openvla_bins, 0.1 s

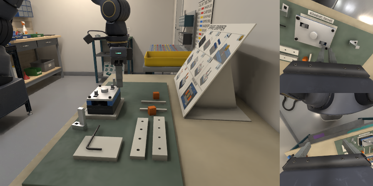R -373 -123 181, 1 93 36, 31 -34 89, 110. L -69 -35 602, 1 93 36, -14 -35 92, 13. Base. Camera 266, -1 -93 -36

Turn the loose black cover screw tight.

128 128 128 128 128 128 255 127 128 129 129 87 111 30 128 128 128
